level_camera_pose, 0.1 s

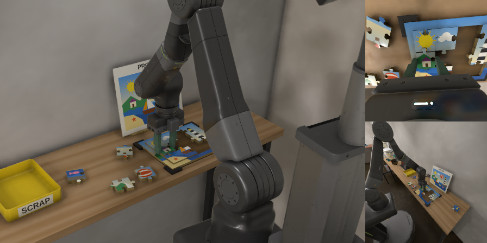R -16 794 1238, 0 100 0, 76 0 65, 47. Base. Camera 822, 2 49 87, 100 -5 0
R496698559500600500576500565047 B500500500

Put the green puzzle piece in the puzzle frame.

R496699560500600500576500565041
